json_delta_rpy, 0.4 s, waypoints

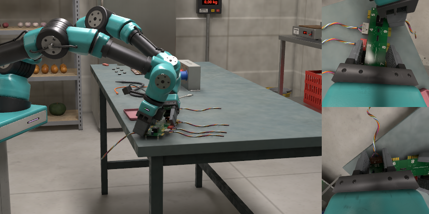R 749 -145 24, -39 -4 -92, -9 100 0, 34. L 784 -35 29, 14 -78 -61, -99 -9 -12, 60. Camera 1399 -1726 487, -34 92 -22, 94 35 1

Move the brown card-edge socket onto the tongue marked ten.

{"right": {"position": {"x": 3.0, "y": 1.9, "z": 17.4}, "rotation": {"roll": 1.2, "pitch": -0.3, "yaw": 2.8}}, "left": {"position": {"x": -0.1, "y": 5.1, "z": 14.6}, "rotation": {"roll": -0.2, "pitch": -0.1, "yaw": 0.1}, "grip": 0.64}}
